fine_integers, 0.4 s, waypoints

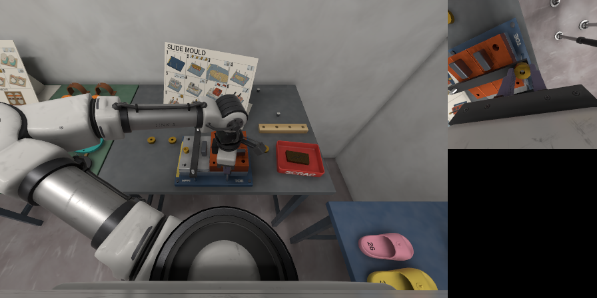R 536 -12 112, 1 0 -100, -99 14 -1, 31. Base. Head 0 54. Camera 242 0 609, 58 0 -81, 0 -100 0
53556,-1209,11224,-20602,23646,-39,3074,0,0,0,9,9487

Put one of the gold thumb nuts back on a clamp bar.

53457,-1216,11123,-7947,30320,106,0,-3,-3,-1,-14,9482
